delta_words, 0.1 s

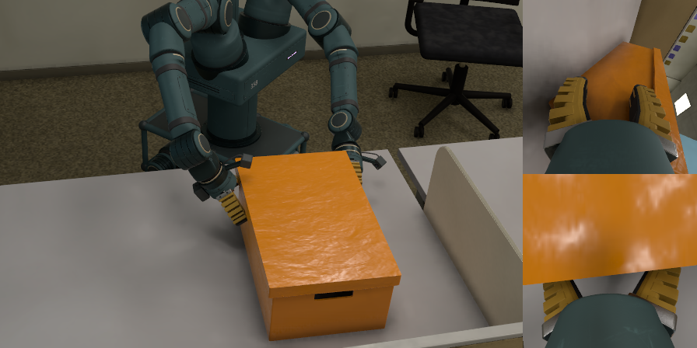R 8 1179 1410, 56 82 11, 19 0 -98, 87. L 272 1202 1489, 3 34 -94, 7 -94 -34, 57. Camera 1272, 3 61 79, 100 -5 0

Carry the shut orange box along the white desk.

R right 12 up 1 away 4 ccw 1 close 1 L left 14 up 4 near 3 cw 1 close 1
